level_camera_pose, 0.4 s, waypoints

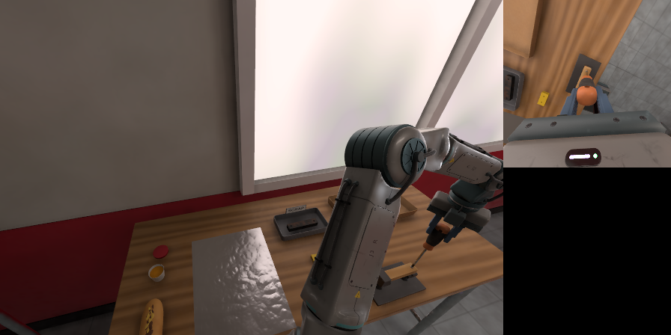R 547 515 399, 0 100 0, 70 0 -72, 32. Base. Camera 768, 0 57 82, 100 0 0
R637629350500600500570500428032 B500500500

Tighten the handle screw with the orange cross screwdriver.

R636625350500600500593500464000
